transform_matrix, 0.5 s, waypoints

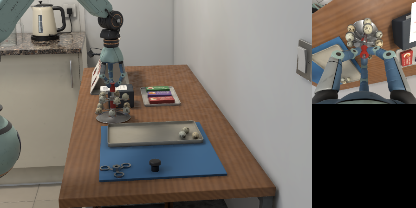R 507 84 145, 0 1 -100, 99 14 0, 16, tips 0 -16 146, 14 8 146, -13 9 145. Base. Camera -391 -1524 637, 54 79 -30, 82 -57 -1
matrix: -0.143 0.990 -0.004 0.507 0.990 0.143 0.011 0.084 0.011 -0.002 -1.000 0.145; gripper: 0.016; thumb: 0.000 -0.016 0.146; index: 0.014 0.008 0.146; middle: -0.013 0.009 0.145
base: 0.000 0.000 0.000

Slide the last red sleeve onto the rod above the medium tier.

matrix: -0.140 0.990 0.002 0.507 0.990 0.140 0.001 0.084 0.000 0.002 -1.000 0.125; gripper: 0.018; thumb: 0.000 -0.018 0.146; index: 0.017 0.008 0.146; middle: -0.015 0.010 0.146
